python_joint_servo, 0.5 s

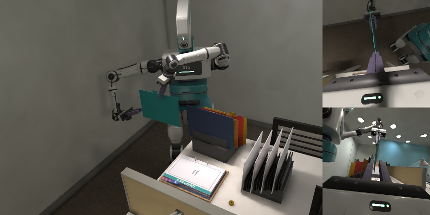R joints 18 83 -86 88 34 99 17, 296 -335 973, 43 80 43, 88 -48 0, 20. L joints 124 -3 -104 69 -34 74 -54, 392 -156 1131, -19 -36 -91, -88 48 0, 0. Torso joints 369. Base. Camera 1846 84 1891, -86 -14 -50, -11 99 -11
right.servo_j([0.321, 1.453, -1.494, 1.539, 0.594, 1.729, 0.304])
right.gripper.move(0.020)
left.servo_j([2.156, -0.044, -1.818, 1.207, -0.593, 1.294, -0.946])
left.gripper.move(0.000)
torso.move(0.369)
base.move(0.000, 0.000, 0.000)

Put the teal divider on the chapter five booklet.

right.servo_j([0.354, 1.485, -1.458, 1.694, 0.604, 1.581, 0.297])
left.servo_j([2.157, -0.043, -1.818, 1.208, -0.593, 1.294, -0.946])
